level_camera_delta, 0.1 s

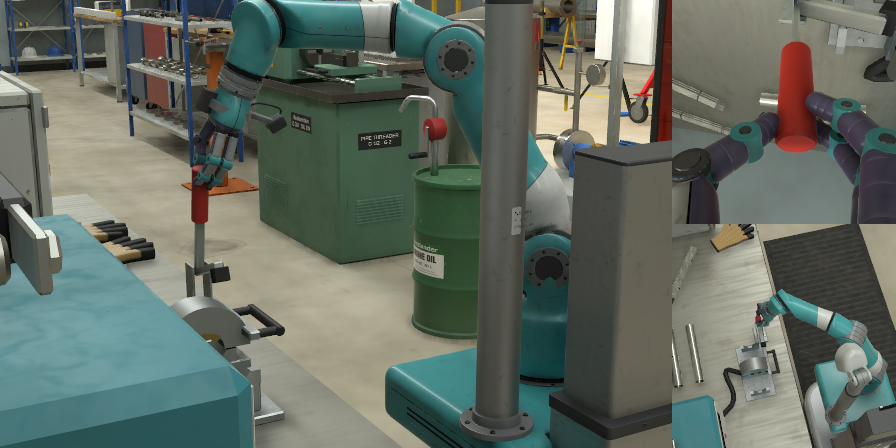R -193 283 1383, -42 91 2, 43 22 -88, 14, tips 0 -9 118, 10 19 124, -10 20 125. Camera 1433, 0 25 97, 100 1 0

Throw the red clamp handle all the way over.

R485503529482505501486t500520487i500469487m500469486
